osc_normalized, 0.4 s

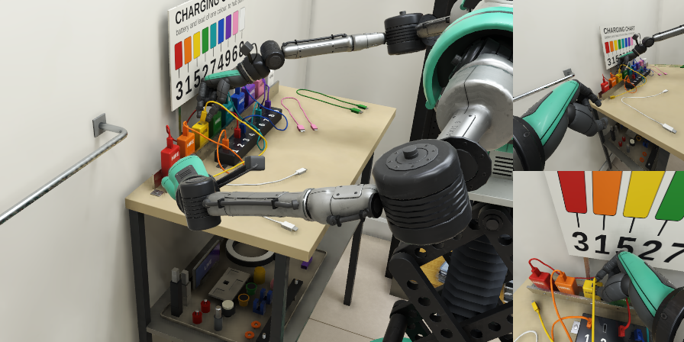R 668 -92 112, 13 58 -81, 99 -12 8, 1, tips 9 34 125, 16 56 126, 7 45 62, -10 43 56, -22 41 50. L 454 297 163, 6 -62 -78, -78 45 -42, 15, tips 15 -26 124, 15 -68 125, 6 -43 74, -10 -40 66, -21 -39 59. Base. Camera 15 1126 744, 33 -80 -50, -91 -40 4

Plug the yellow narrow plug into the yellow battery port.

[0.015, -0.006, -0.006, 0.002, -0.001, 0.012, 1.00, 0.004, 0.040, -0.023, 0.012, -0.042, -0.026, 0.000, 0.000, 0.000, 0.000, 0.000, 0.000, 0.000, 0.000, 0.000, 0.000, 0.000, 0.000, 0.000, 0.000, 0.000, 0.69, 0.000, 0.000, 0.000, 0.000, 0.000, 0.000, 0.000, 0.000, 0.000, 0.000, 0.000, 0.000, 0.000, 0.000, 0.000, 0.000, 0.000, 0.000]
